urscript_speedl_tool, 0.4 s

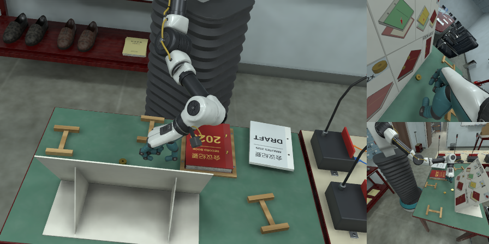R 25 919 857, 0 100 0, -100 0 -5, 21, tips 16 22 106, 17 72 108, 6 44 74, -10 40 66, -22 39 60. Base. Camera 991, 7 66 75, 99 -11 0

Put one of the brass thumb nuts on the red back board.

speedl(in_tool([0.000, 0.003, 0.000, 0.00, 0.00, 0.00]), a=5)
rq_move(200)
set_thumb([0.000, 0.000, 0.000])
set_index([0.000, 0.000, 0.000])
set_middle([0.000, 0.000, 0.000])
set_ring([0.000, 0.000, 0.000])
set_little([0.000, 0.000, 0.000])
set_base([-0.063, -0.129, 0.002])
